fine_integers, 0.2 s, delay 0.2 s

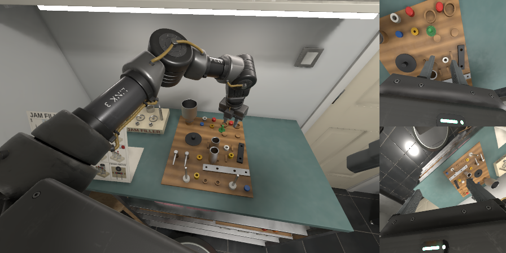R 266 -183 489, 11 16 -98, 20 96 18, 110. L 650 26 166, 17 -5 -98, -29 -96 0, 39. Base. Head 21 46. Camera 124 29 649, 64 25 -72, 36 -93 0
26556,-18330,48860,3192,30180,2575,11000,64968,2627,16610,30679,-4579,2731,3936,0,0,0,3707,8082

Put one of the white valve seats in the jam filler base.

26615,-18309,48858,3193,30181,2566,11000,62549,1594,16088,29365,-9183,2618,3936,2,0,-3,3686,8074
